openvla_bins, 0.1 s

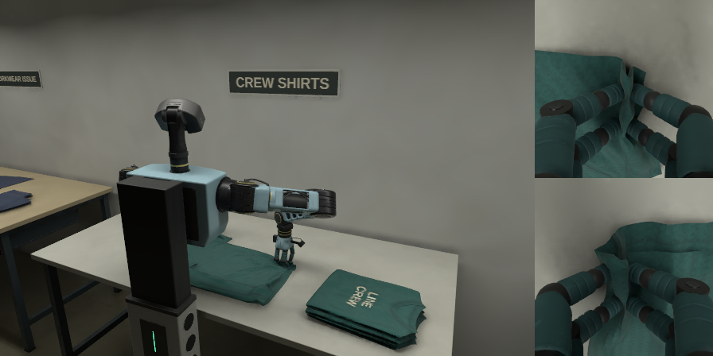R 74 370 1670, 1 95 30, -48 27 -83, 2, tips 19 -11 128, 19 7 127, -19 8 128, -19 -8 128. L -276 282 1972, 1 95 30, 80 -19 57, 0, tips 18 11 128, 19 -6 127, -19 -8 127, -19 8 127. Base. Camera 865, -2 -95 -30

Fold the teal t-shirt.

128 128 127 128 128 128 0 128 129 128 128 126 127 128 127 127 128 129 127 128 128 128 128 128 128 0 128 128 128 128 128 128 128 128 128 128 128 128 128 128 128
